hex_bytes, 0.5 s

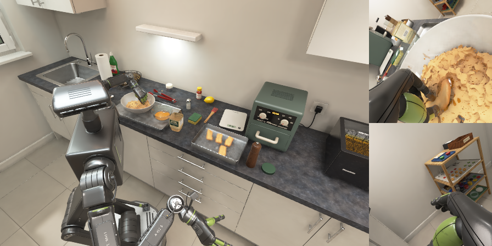R 167 800 323, 89 43 15, 16 0 -99, 96, tips 15 -12 123, 21 106 124, 4 106 126, -13 107 121, -27 101 104. L -324 878 1320, 17 97 15, -69 1 73, 1, tips 16 -35 124, 16 -58 126, 7 -43 71, -10 -40 63, -21 -39 57. Base. Camera 911, 0 63 77, 100 -1 0

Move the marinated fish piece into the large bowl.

8017FB8048008008000008008008008008008008008008008008008008008008007FB801805800800800B658068ED7FC7F972E8067F48008228058038237FB7FF819800800800
